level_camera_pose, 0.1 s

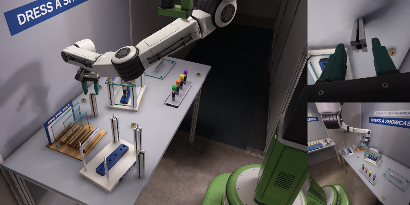R -291 748 1052, 0 100 0, -100 0 8, 44. Base. Camera 906, 1 61 79, 100 -1 0
R427687513500600500400500508044 B500500500

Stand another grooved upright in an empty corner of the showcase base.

R427693513500600500400500506044
